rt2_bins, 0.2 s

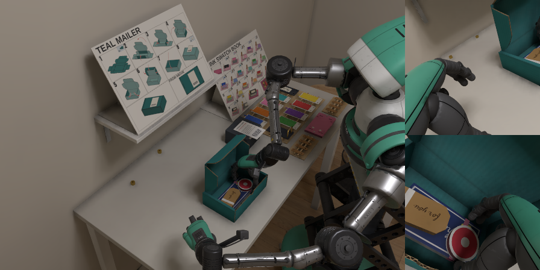R 446 10 47, -1 -1 -100, 83 -56 0, 67, tips 15 7 124, 24 87 125, 7 91 125, -10 41 63, -22 39 59. L 571 318 122, -11 -42 -90, -56 78 -29, 85, tips 15 3 124, 24 -97 125, 7 -97 125, -10 -40 66, -22 -39 59. Base. Camera 524 1011 1112, 6 -76 -64, -100 -7 -1

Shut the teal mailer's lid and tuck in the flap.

0 118 128 155 128 128 128 83 128 128 128 128 128 128 128 126 128 128 128 129 128 128 129 128 128 128 128 128 128 29 128 128 128 128 128 128 128 128 128 128 128 128 128 128 128 128 128 128
